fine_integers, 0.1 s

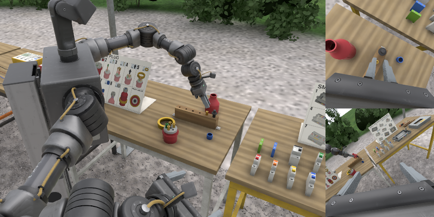R 279 -586 1196, 81 40 -42, 33 -91 -25, 110. L 670 64 992, 38 -26 -89, -56 -83 0, 19. Base. Camera 67 -942 1684, 29 80 -53, 94 -34 0
27892,-58601,119606,-23488,-2200,-14146,11000,67030,6393,99224,27929,-8472,6853,1943,0,0,0

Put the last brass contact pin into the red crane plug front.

27857,-58593,119617,-23484,-2208,-14149,11000,67738,6512,97706,28065,-8243,6976,1943,2,0,-4
